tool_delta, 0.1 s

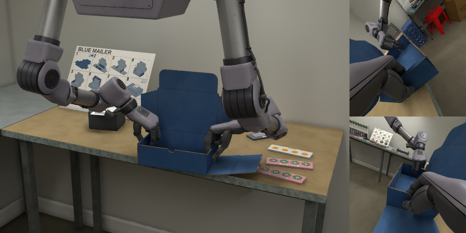R 126 567 1299, -33 93 -19, -86 -21 46, 0, tips 14 40 124, 21 52 125, 5 53 125, -12 42 56, -28 39 51. L -83 575 1398, 10 98 17, -95 4 32, 4, tips 15 -34 123, 21 -54 124, 5 -53 125, -12 -43 55, -28 -40 51. Base. Camera 1415, 0 32 95, 100 -1 0

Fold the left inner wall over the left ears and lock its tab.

R501499506500503501500t504524490i499487494m500490494r500500501l500499501 L504504514499501500496t502487496i500506498m500511495r500500501l500500500 B500500500
